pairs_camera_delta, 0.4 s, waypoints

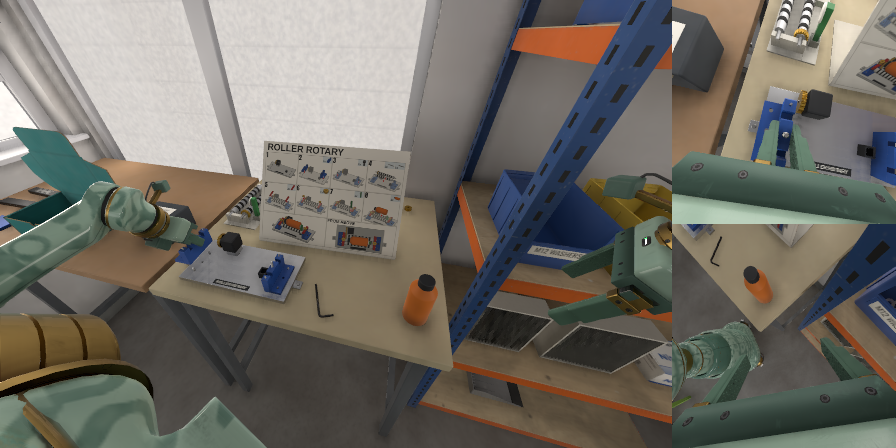R 337 96 344, -25 56 79, 70 -46 55, 98. L -362 43 610, 12 35 93, 97 15 -18, 16. Base. Head 32 39. Camera 513, 0 -78 -63

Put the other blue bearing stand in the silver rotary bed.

R: position x=+1 y=+0 z=+0 | L: position x=+2 y=+15 z=+10 rotation rx=+0.0 ry=-0.1 rz=+0.0 grip=-16
